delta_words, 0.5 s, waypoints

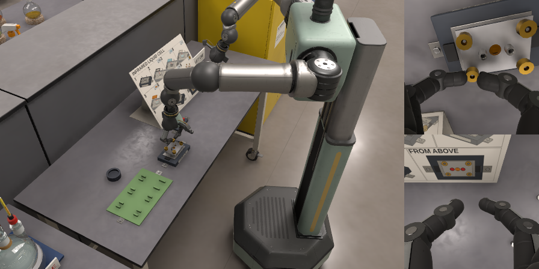R 33 1003 1586, -41 89 19, 42 0 91, 17, tips 0 -18 145, 23 103 129, 0 16 146, -23 102 130. L -121 1094 1161, 0 100 0, -68 0 -73, 9, tips 0 15 128, 23 -91 138, 0 -12 130, -23 -93 137. Base. Camera 1146, 0 67 74, 100 0 0

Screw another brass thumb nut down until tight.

R right 0 open 1t500500500i500500500m500500500r500500500 L down 1 away 1 cw 64 close 9t500498499i500497498m500504498r500499500 B500500500
